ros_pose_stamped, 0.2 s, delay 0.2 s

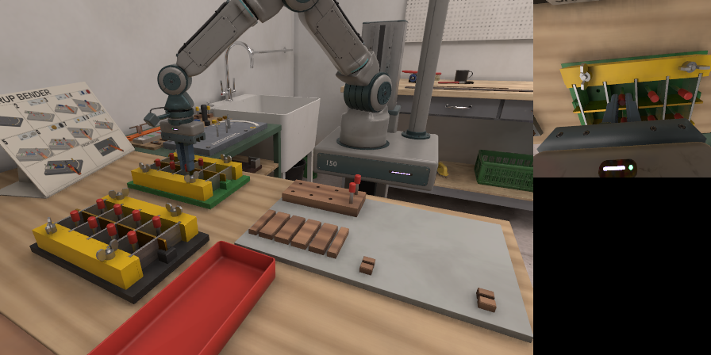R 463 -385 77, 0 -1 -100, -1 -100 1, 12. Base. Camera 1043 167 371, -81 -43 -40, -46 89 -3
pose: {position: {x: 0.4630, y: -0.3849, z: 0.0769}, orientation: {x: 1.000, y: -0.006, z: -0.002, w: 0.004}}
gripper: {position: 0.0124}
base: {forward: 0.0000, left: 0.0000, turn_left: 0.000}

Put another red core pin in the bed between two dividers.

pose: {position: {x: 0.4632, y: -0.3850, z: 0.0724}, orientation: {x: 1.000, y: -0.005, z: -0.003, w: 0.003}}
gripper: {position: 0.0004}
